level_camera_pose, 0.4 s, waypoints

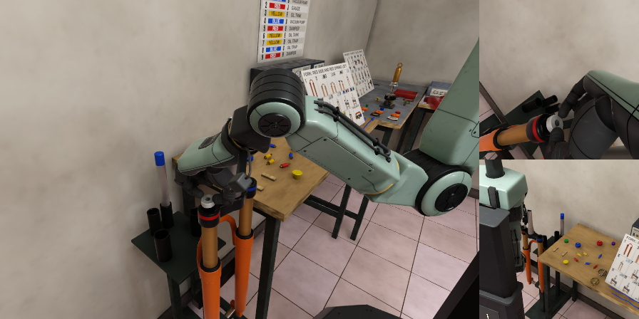R -51 318 416, 8 97 25, -91 -3 40, 10, tips 22 35 129, 24 75 131, 8 54 76, -13 51 68. Base. Camera 622, 2 48 88, 100 -3 0
R487579354508597525409497540010t500500500i500500500m500500500r500500500 B500500500

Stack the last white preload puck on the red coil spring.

R487581354508597525409498540000t500505498i501495498
